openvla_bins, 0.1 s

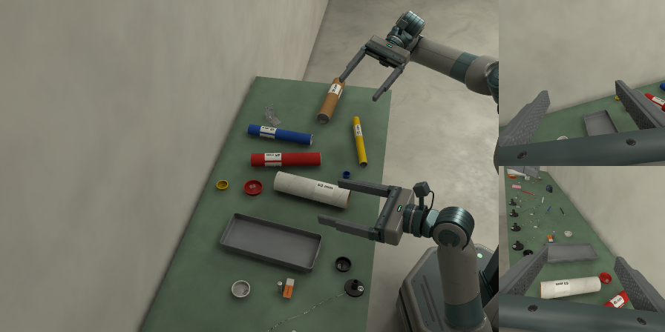R 329 -237 1361, -64 76 -14, -73 -54 42, 109. L 196 82 1054, -84 -17 52, 49 -65 58, 108. Base. Camera 1208, -7 -69 -72

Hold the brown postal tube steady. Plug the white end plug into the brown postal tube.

128 126 146 130 127 124 207 119 138 137 126 131 125 205 128 128 128
